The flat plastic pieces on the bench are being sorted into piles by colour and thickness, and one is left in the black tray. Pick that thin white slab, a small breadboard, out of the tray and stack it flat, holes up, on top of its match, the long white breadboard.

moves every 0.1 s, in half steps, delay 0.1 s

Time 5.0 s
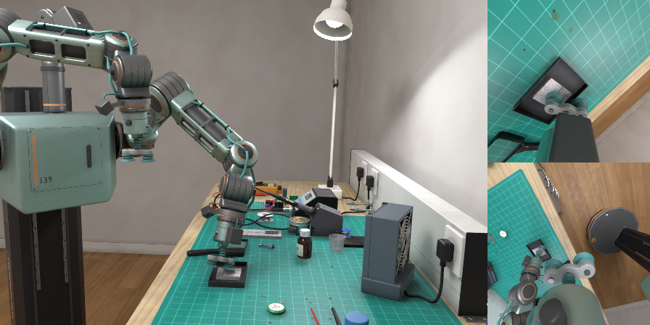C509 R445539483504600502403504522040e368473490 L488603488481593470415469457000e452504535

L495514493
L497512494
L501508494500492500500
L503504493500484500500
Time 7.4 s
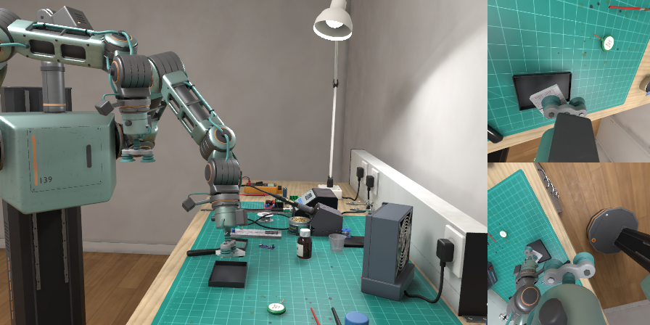C509 R445539483504600502403504522040e368473490 L494592483510591460474464411000e447489541

L503496518496494501500
L511492535496484501500
L516486554496474501500
L519486570496468501500
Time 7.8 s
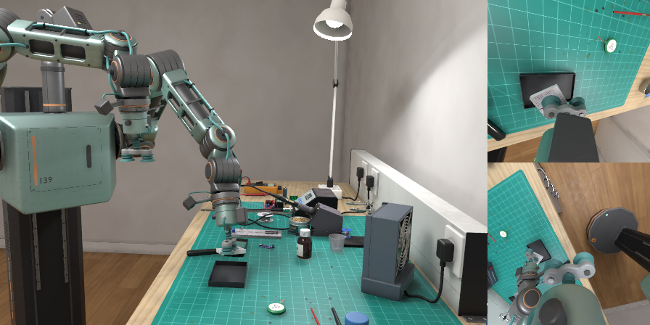C509 R444539483504600502403504522040e368473490 L495591488513591461481464409000e447486544

L523486577493466497500
L523490579491464496500
L523492579491464496500
L523494581491464496500
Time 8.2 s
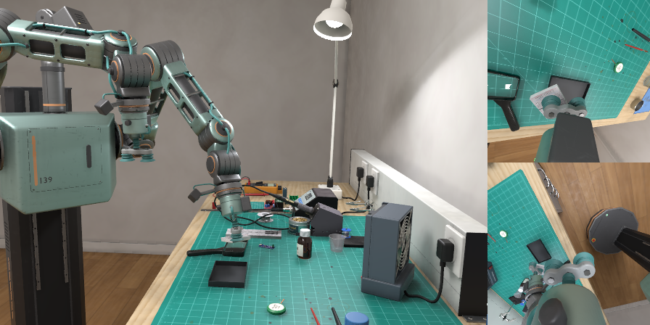C509 R444539483504600502403504522040e368473490 L500588504524590463504461408000e446479550

L524496583491464498500
L524498583492464500500
L524500583496464503500
L524502583500464508500
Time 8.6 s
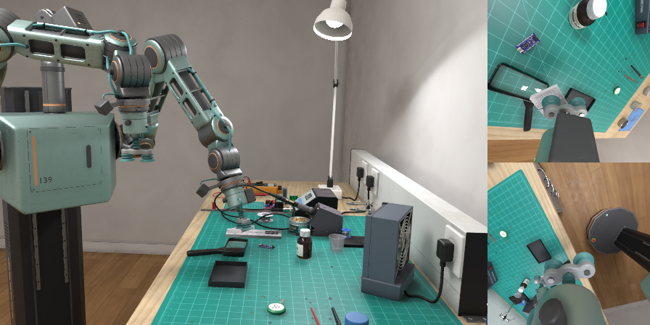C509 R444539483504600502403504522040e368473490 L505588521534589468528458413000e448475556

L523504579502466510500
L523504577502466510500
L523506577504466509500
L522510575503466507500
